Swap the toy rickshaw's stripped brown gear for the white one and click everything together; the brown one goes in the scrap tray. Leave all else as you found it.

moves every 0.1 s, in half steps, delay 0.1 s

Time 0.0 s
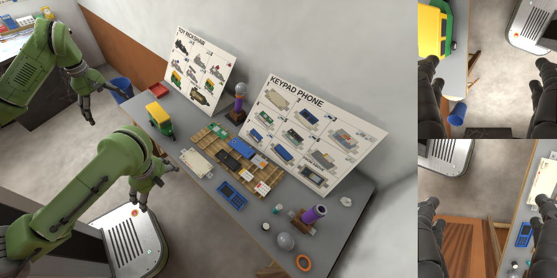C554 R458638309497599514557490581126t518426647i518574647m482574647r482426647e401601256 L405623378511599501436508424126t518574647i518426647m482426647r482574647e342593335

hold
B504504503
B513512511
B524523520
R502502512 L502504512 B532532526
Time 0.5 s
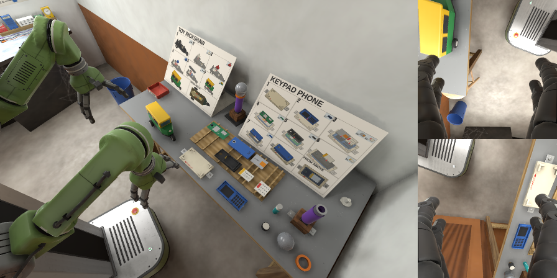C554 R458638313497599515556489582126t518426647i518574647m482574647r482426647e402601259 L404623381511599502437509422126t518574647i518426647m482426647r482574647e342593338

B536535529
B533532526
B523523519
B511511509
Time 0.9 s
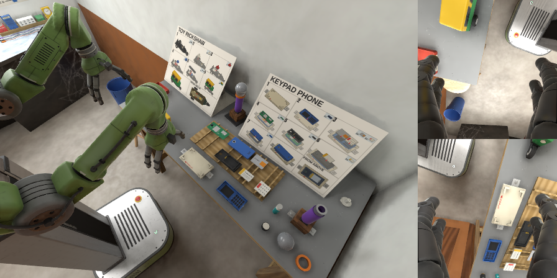C554 R461639343496599513549491587126t518426647i518574647m482574647r482426647e409601281 L402624407511599501444507418126t518574647i518426647m482426647r482574647e343593354

hold
hold
hold
hold
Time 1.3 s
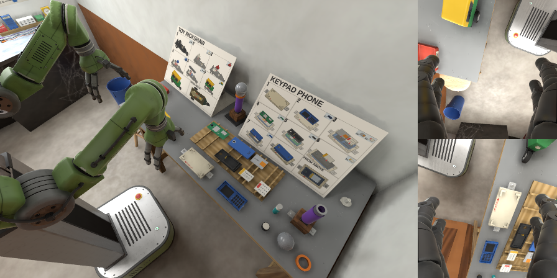C554 R460638342496599514549489587126t518426647i518574647m482574647r482426647e409601285 L400623405511599502444508417126t518574647i518426647m482426647r482574647e342593357

hold
hold
hold
hold
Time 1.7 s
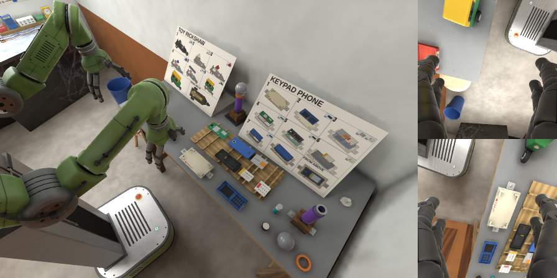C554 R461638345496599513549490587126t518426647i518574647m482574647r482426647e410601286 L401624408511599502444507417126t518574647i518426647m482426647r482574647e343593358

hold
hold
R500486504502490500500t500505500i500495500m500495500r500505500 Lt500495500i500505500m500505500r500495500
R500472512502478498500t500511500i500490500m500490500r500510500 Lt500489500i500511500m500511500r500489500
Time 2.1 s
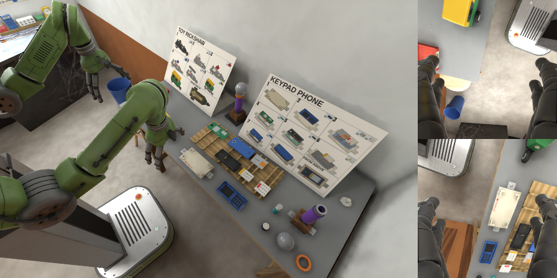C554 R461638344496599514548490587126t518426647i518573647m482573647r482427647e410601286 L401623406511599502444508417126t518574647i518426647m482426647r482574647e343593358

R502470516502464496500t500511500i500489500m500489500r500511500 Lt500489500i500512500m500512500r500488500
R500478518504454496500t500509500i500489500m500489500r500511500 Lt500491500i500511500m500511500r500489500
R500484520506446496500t500506500i500489500m500489500r500511500 Lt500493500i500504500m500504500r500496500
R500486520506440494500t500505500i500489500m500489500r500511500 Li500504500m500504500r500496500
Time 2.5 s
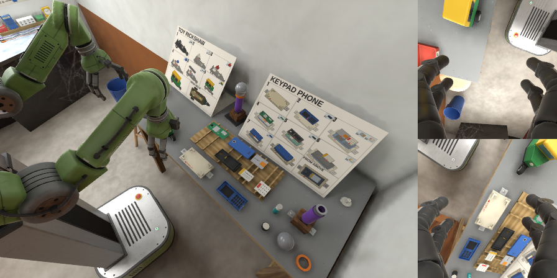C554 R461633347494599515522487597103t518440647i518559647m482559647r482441647e412597288 L401623407511599502444508417103t518560647i518441647m482441647r482559647e343593358

R502488524508434492500t500505500i500489500m500489500r500511500 Lt500498501i500513501m500513501r500487501
R502490528510428492500t500507500i500489500m500489500r500511500 Lt500504500i500501500m500501500r500499500
R502492530510424490500t500508500i500496500m500496500r500504500 Lt500499499i500499499m500499499r500501499
R500494530512422490500t500508500i500496500m500496500r500504500
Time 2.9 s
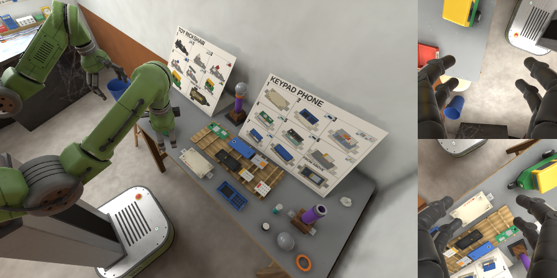C554 R461630353491598517472481594082t518448647i518546647m482546647r482454647e415594290 L401623407511599502444508417096t518559647i518446647m482446647r482554647e343593358

R500494530512422490500t500508500i500497500m500497500r500503500
R500496530512422490500t500501499i500493499m500493499r500507499 Li500499500m500499500r500501500
R502496530514422488500t500512499i500476496m500476496r500524496e516498518
R502498530514422488500t500501500i500499500m500499500r500501500e516504518
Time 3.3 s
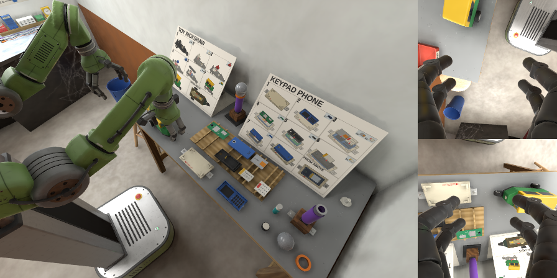C554 R462630360488597519424479562069t518455647i518540646m482540646r482460646e418592294 L401623407511599502444508417096t518556646i518444646m482444646r482556646e343593358

R500498528514424488500t500501500i500506501m500506501r500494501e514502516
R500500528514424488500
R500502528516424486500
R502502528518426486500e512506516 Le500498500
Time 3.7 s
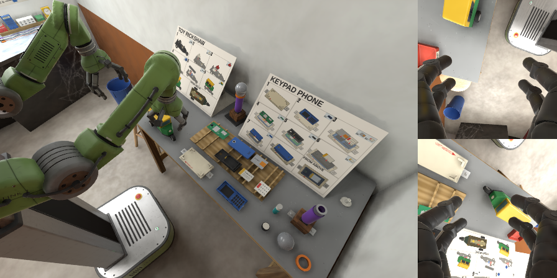C554 R462630366485597521402483510067t518458646i518541647m482541647r482459647e422592298 L401623407511599502444508417097t518556646i518443646m482443646r482557646e343593358

R500504526516430486500e512506516
R500506524514438488500e510502514
R500508520512448490500e508498510
R500510516512456492500e506500508
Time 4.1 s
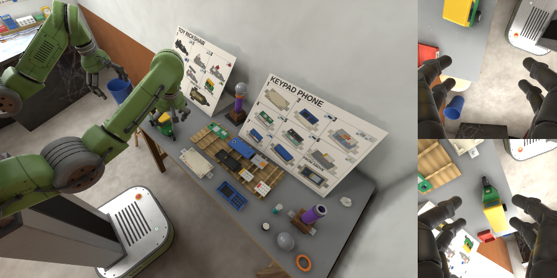C554 R462631372483596524408493461067t518458646i518541647m482541647r482459647e424592301 L401623407511599502444508417097t518556646i518443646m482443646r482557646e343593358

R500514512510466492500e504504504
R500516508506476494500e502508504 Le500498500
R498512504504486496500
hold
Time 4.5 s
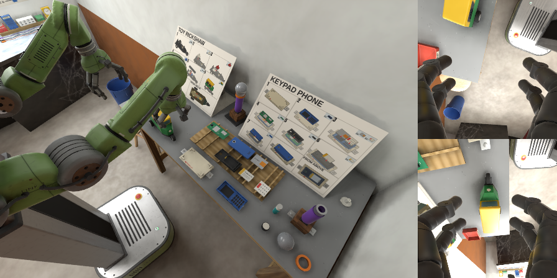C554 R462634375481595524420499441067t518458646i518541647m482541647r482459647e425593302 L401623407511599502444508417097t518556646i518443646m482443646r482557646e343593358

hold
hold
R500500498
hold
hold
L498498498
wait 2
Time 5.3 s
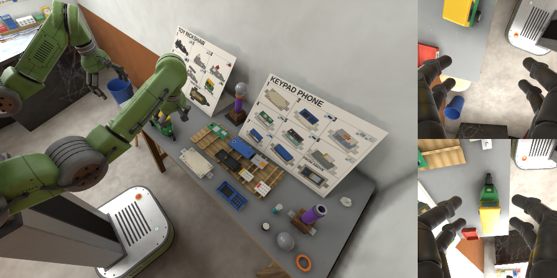C554 R462634375482595525420500440067t518458646i518541647m482541647r482459647e425593302 L401623407511599502444508417097t518556646i518443646m482443646r482557646e343593358

hold
L500500500
L512502500498504498500
L530504500494508496500
L552506502492512494500
L572506504488518492500
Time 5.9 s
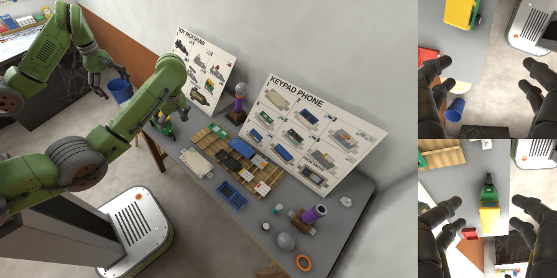C554 R462634375482595525420500440067t518458646i518541647m482541647r482459647e425593302 L404624407512599500442507419097t518556646i518443646m482443646r482557646e345593360

L586502502486522490500
L592492498484524490500
L594484494484524488500
L588476492484522488500
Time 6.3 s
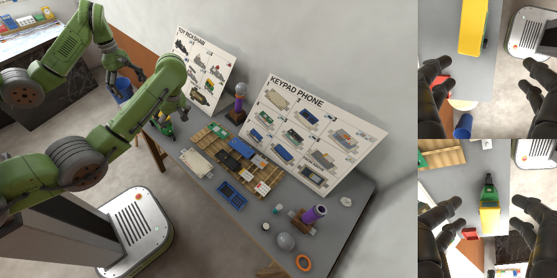C554 R462634375482595525420500440067t518458646i518541647m482541647r482459647e425593302 L421624407516598488431502428097t518556646i518443646m482443646r482557646e356594370

L578472490486520490500
L562472488488516490500
L540478490492510492500
L520486494496506494500
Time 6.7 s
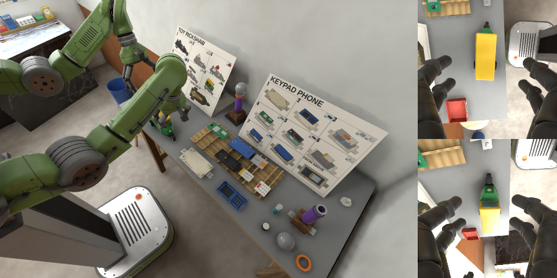C554 R463634375482595525420500440067t518458646i518541647m482541647r482459647e425593302 L438620405519595475421499438097t518556646i518443646m482443646r482557646e369590379

hold
hold
hold
hold
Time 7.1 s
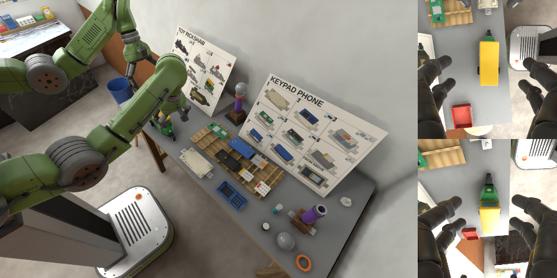C554 R462634375482595525420500440067t518458646i518541647m482541647r482459647e425593302 L441618404520594473420500440097t518556646i518443646m482443646r482557646e371590380

R498502498 L500502498
R498510498 L500512498
R498526498e502524502 L498526498e500522500
R498540500e502540502 L498540498e500536500
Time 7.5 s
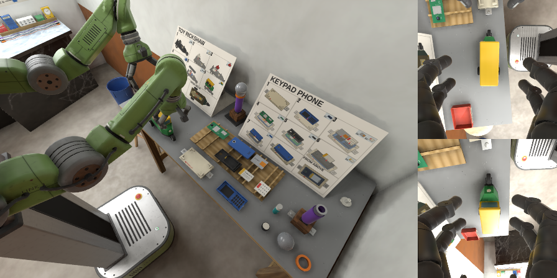C554 R462635375482595525420500440067t518458646i518541647m482541647r482459647e425593302 L441619404521594473420500440097t518556646i518443646m482443646r482557646e371591380

R498550500e502550502 L498550498e500548500
R500548500e502548502 L498550498e502552502
R500546498e502548500 L498546500e502548502
R498544498e500546500 L500544500e502546502
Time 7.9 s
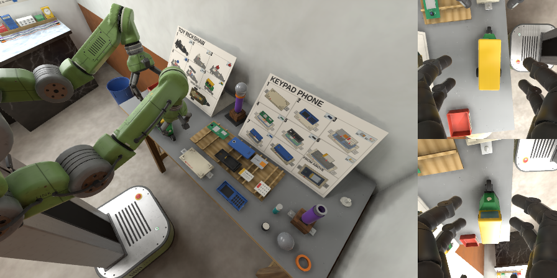C554 R462645375481595525420500440067t518458646i518541647m482541647r482459647e425603302 L441629404521594472420500440097t518556646i518443646m482443646r482557646e370600380

R498544498e500544500 L500542498e502544502
R498542498e502544502 L498542498e502542500
R500540498e502542502 L498540498e500542500
R498538498e502540502 L498538498e502540502
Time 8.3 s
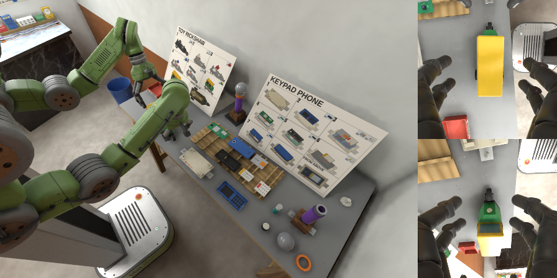C554 R462655375482595525420500440067t518458646i518541647m482541647r482459647e425612302 L441638404521594473420500440097t518556646i518443646m482443646r482557646e370610380

R498530498e502536502 L498530498e502532502
R498514500e504524504 Le504518502
Re502510502
L498500498
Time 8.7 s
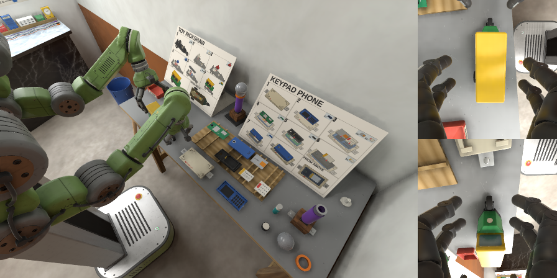C554 R462661375481595525420500440067t518458646i518541647m482541647r482459647e425620302 L441645404521594473420500440097t518556646i518443646m482443646r482557646e370616380

hold
hold
R498500500t500502500i500498500m500498500r500502500 L498502496t500498500i500502500m500502500r500498500
R494502502t500505500i500495500m500495500r500505500 L498508494t500495500i500505500m500505500r500495500
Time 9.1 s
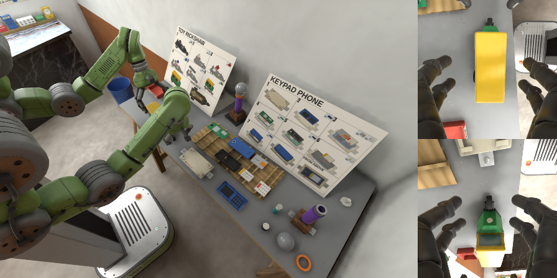C554 R462661375482595525420500440067t518458646i518541647m482541647r482459647e425620302 L441645404521594473420500440097t518556646i518443646m482443646r482557646e370617380

R490506504t500505500e500504500 L496516492500498500500i500505500m500505500r500495500e492504494
R488512506t500505500i500495500m500495500r500505500e498506502 L496524492i500505500m500505500r500495500e490506492
R490518506500498500500t500505500i500495500m500495500r500505500e498508502 L496532492t500498500i500505500m500505500r500495500e490512492
R490524504t500505500i500495500m500495500r500505500e498508500 L498536494i500505500m500505500r500495500e494518494
